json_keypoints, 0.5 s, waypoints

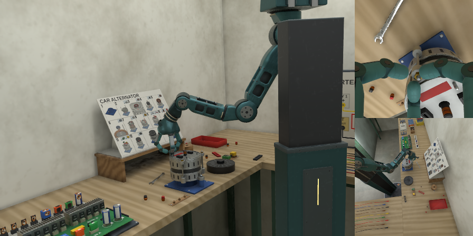R 193 480 130, 0 1 -100, -44 -90 -1, 17, tips 0 -17 137, 15 9 137, -13 8 134. Base. Camera -1273 675 552, 97 -16 -18, -17 -98 -6
{"arm": {"points": [193.5, 479.0, 250.1, 201.3, 496.5, 130.2, 185.0, 463.7, 129.9], "thumb": [0.0, -17.1, 136.6], "index": [14.9, 8.6, 136.8], "middle": [-13.4, 7.7, 134.4]}, "base": [0.0, 0.0, 0.000]}

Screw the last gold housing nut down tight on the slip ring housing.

{"arm": {"points": [193.8, 479.0, 246.0, 200.1, 491.6, 126.0, 187.4, 466.1, 126.0], "thumb": [0.0, -10.4, 136.6], "index": [12.9, 7.5, 136.4], "middle": [-10.3, 5.9, 136.4]}, "base": [0.1, 0.0, 0.000]}
